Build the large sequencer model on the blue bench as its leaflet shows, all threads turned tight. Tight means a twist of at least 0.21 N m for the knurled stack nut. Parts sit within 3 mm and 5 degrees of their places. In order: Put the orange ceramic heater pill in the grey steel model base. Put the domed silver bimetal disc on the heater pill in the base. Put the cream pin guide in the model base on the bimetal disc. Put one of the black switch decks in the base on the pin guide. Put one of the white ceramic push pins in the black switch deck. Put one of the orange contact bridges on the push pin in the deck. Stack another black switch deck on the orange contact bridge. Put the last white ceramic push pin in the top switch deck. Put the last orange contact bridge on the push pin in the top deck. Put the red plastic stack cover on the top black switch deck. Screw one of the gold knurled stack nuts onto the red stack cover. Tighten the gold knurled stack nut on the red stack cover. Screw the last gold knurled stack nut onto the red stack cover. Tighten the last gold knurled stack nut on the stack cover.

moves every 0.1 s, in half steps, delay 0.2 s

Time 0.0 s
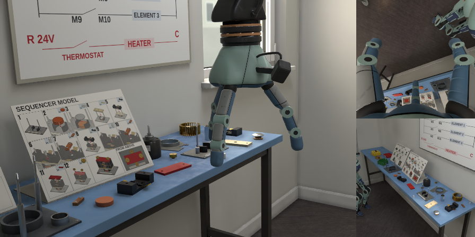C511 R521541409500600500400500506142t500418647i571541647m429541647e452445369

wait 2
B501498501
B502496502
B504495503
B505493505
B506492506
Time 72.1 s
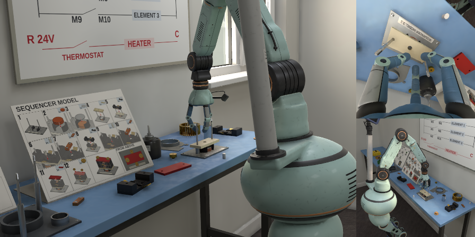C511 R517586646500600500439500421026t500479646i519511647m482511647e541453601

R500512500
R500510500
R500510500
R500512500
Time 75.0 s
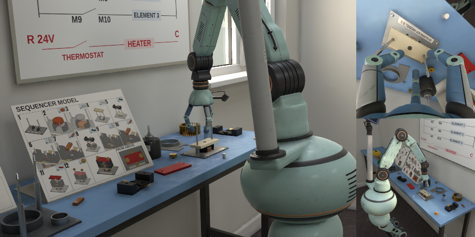C511 R517581646500600500439500421058t500462646i532519647m468518647e544450597

R500468500
hold
hold
hold
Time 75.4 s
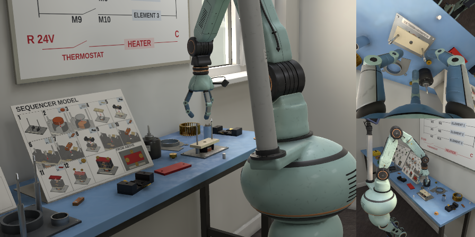C511 R517572646500600500439500421059t500462646i532519647m467518647e547448592

R488492483t500494500i505503500m495503500
R475486463500498500500
R460494438500496500500
R449508419500494500500
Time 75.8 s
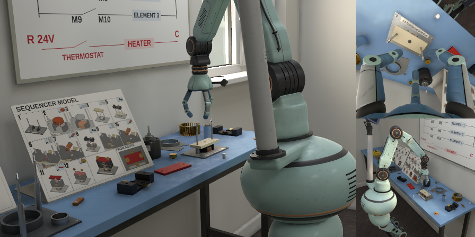C511 R515571642500600500439500420067t500458646i535521647m464520647e547447590

R442520407500494500500m499501500
R441526406499494501500i501500500
R438530403499492501500
R438534403499492501500
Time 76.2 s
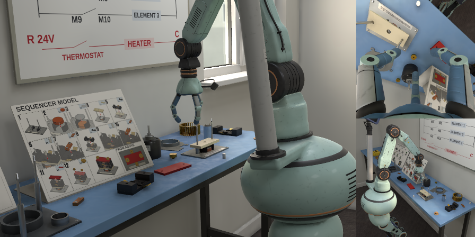C511 R503574623501600501443501418070t500456646i537522647m463521647e545446584

R439534404499492501500
R439534404497490500500
R438536406499490501500
R438538403499492501500
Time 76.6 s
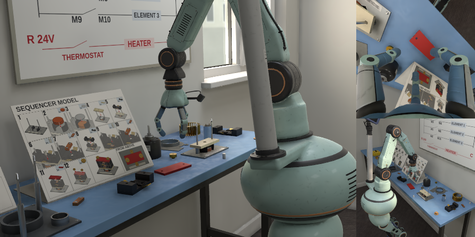C511 R490582602501600501449501414070t500456646i537521647m463522647e536448582

R438538403497492503500
R441538406497492503500
R442538410499494501500
R448538418497496500500
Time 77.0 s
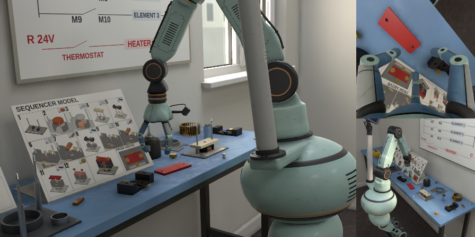C511 R477590581500600501454501411070t500456646i537521647m463522647e523453577

R461534439
R473530458499498501500
R485518481
hold
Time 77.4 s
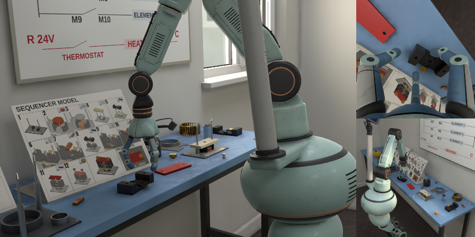C511 R468597567501600501456501410070t500456646i537521647m463522647e513459571

R500500500
R500500500
hold
R499504501
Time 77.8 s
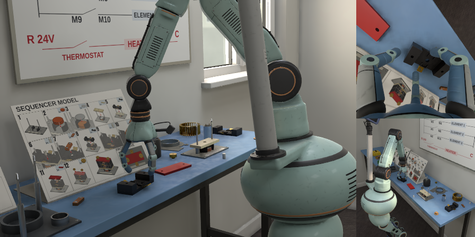C511 R468598566500600500457500410070t500456646i537521647m463522647e512460571

R499508504
R499510504
R499510504
R499510501
R500510500
